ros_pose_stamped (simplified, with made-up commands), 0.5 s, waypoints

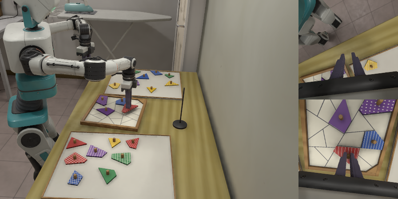R 495 -235 49, 0 0 -100, 53 85 0, 12. L 329 80 144, 0 0 -100, 66 75 0, 24. Base. Camera 120 -1442 832, 33 80 -51, 93 -36 4
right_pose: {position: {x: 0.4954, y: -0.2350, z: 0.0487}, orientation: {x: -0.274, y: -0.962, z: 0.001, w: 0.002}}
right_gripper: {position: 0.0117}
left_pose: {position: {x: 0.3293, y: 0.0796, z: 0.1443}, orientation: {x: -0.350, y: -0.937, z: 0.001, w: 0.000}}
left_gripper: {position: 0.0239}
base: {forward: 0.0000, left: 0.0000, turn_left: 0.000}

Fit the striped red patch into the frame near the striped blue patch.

right_pose: {position: {x: 0.4959, y: -0.2345, z: 0.0335}, orientation: {x: -0.275, y: -0.961, z: 0.000, w: 0.001}}
right_gripper: {position: 0.0000}
left_pose: {position: {x: 0.3294, y: 0.0795, z: 0.1443}, orientation: {x: -0.350, y: -0.937, z: 0.000, w: 0.001}}
base: {forward: -0.0001, left: 0.0000, turn_left: 0.000}
